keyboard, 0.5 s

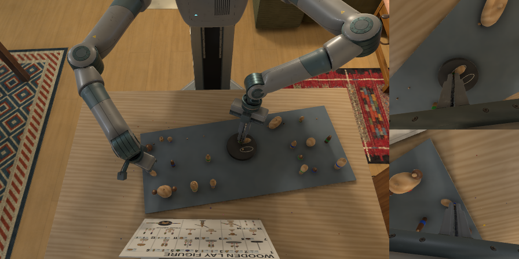R -244 1051 409, 5 99 9, -89 0 46, 5. L 130 1038 528, -11 96 -24, 90 0 -44, 4. Base. Camera 1089, -5 88 48, 100 6 0

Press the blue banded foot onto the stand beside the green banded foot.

R> x5 L> d1 f2 z22
